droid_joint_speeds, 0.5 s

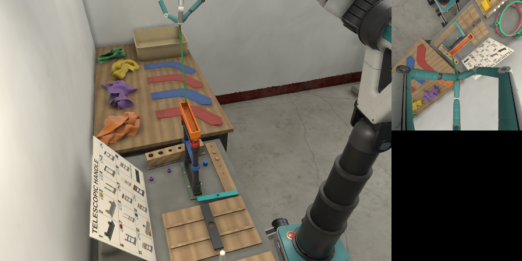R joints 118 47 -91 96 109 -102 23, 584 -252 637, 9 5 -99, 88 47 10, 1, tips 0 -5 166, 7 4 167, -7 4 167. Torso joints 529. Base. Camera 610 594 951, -6 -76 -65, -100 10 -2

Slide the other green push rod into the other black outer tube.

[-0.02, -0.03, 0.00, -0.04, -0.01, 0.01, -0.01, 1.00, 0.000, 0.000, 0.000, 0.000, 0.000, 0.000, 0.000, 0.000, 0.000, 0.000, 0.000, 0.000, 0.000]
